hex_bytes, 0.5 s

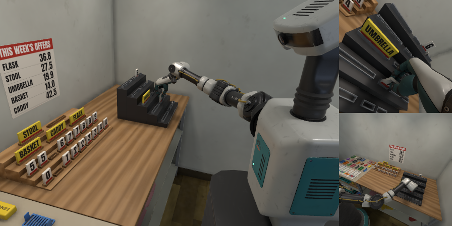R -9 495 1236, -1 98 21, -97 -7 25, 3, tips 15 37 125, 24 55 125, 7 56 126, -10 43 56, -22 42 51. Base. Camera 619, 4 44 89, 100 -9 0

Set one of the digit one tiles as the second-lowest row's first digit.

7FE7FC81A800800800FFF80E7E88087F9810806800800800800800800800800800800800800
